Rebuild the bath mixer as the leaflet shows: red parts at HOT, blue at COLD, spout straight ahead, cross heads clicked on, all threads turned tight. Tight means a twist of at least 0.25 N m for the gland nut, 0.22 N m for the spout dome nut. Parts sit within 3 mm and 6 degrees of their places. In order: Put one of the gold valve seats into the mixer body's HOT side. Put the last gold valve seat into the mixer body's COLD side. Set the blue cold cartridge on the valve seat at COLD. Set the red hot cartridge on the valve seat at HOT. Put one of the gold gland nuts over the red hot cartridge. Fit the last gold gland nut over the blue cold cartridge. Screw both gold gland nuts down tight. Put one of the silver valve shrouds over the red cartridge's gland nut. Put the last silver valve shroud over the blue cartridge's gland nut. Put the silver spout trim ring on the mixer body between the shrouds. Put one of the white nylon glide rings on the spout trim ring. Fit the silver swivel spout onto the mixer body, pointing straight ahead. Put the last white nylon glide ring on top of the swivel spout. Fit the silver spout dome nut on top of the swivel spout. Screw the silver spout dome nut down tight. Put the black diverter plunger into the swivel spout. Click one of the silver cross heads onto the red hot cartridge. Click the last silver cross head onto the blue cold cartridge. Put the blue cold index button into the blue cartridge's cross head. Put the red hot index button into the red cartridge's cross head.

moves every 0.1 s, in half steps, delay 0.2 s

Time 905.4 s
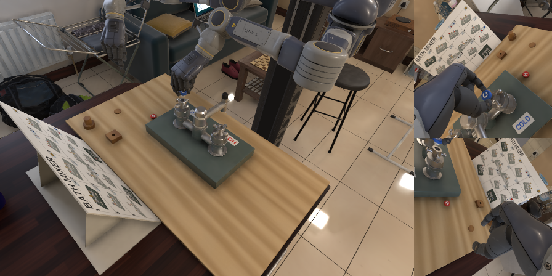C547 R435635464500600500504500400024t515520625i515574626m507543574r490540566l478539559e470603553 L492633424498600498584503554009t515470624i515437625m507455562r490458556l478458551e571578383

L506498497
R504498499
hold
hold
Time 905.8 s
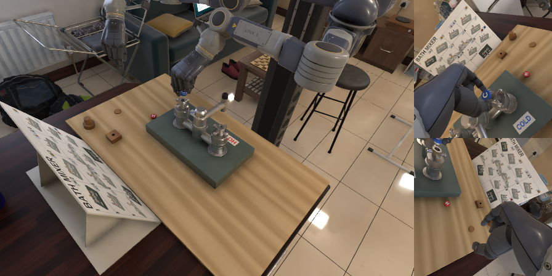C547 R435635464500600500504500400024t515520625i515574626m507543574r490540566l478539559e470603553 L492633424498600498584503554009t515470624i515437625m507455562r490458556l478458551e572578383

L500502497
L499508496500500497500
L500512497
L501512499e496498504
L503512500e497498503
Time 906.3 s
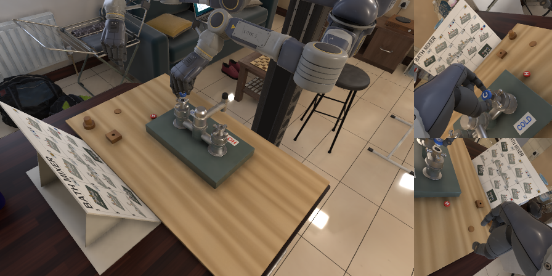C547 R435635464500600500504500400024t515520625i515574626m507543574r490540566l478539559e470603553 L491634423499600498584502554009t515470624i515437625m507455562r490458556l478458551e571578383

L504512502e496510501
L504514502e497512500
L503514500
L503508500
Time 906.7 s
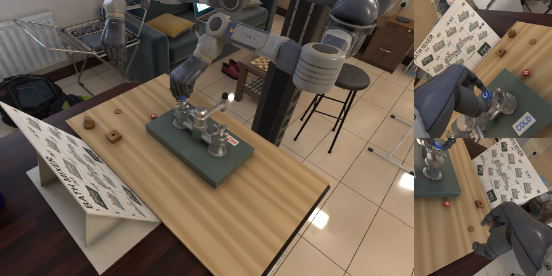C547 R435634464500600500504500400024t515520625i515574626m507543574r490540566l478539559e470602553 L491637423499600498584502554009t515470624i515437625m507455562r490458556l478458551e571579383

hold
hold
Lt500494499i501506499
Lt500499500i500501500
Lt500501500i500499500
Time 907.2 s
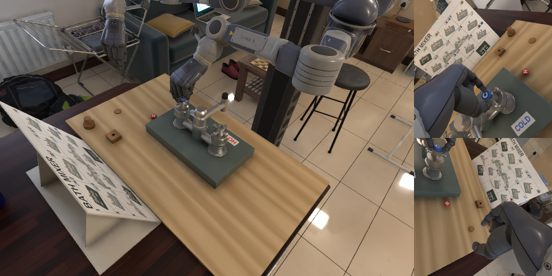C547 R435635464500600500504500400024t515520625i515574626m507543574r490540566l478539559e470603553 L491639423499600498584502554009t515470624i515437625m507455562r490458556l478458551e571580383

Lt500503500i500498500
Lt500504500i500496500
Lt500506500i500493500m500500502r500501502l500501501
Lm500501507r501503503l500501503
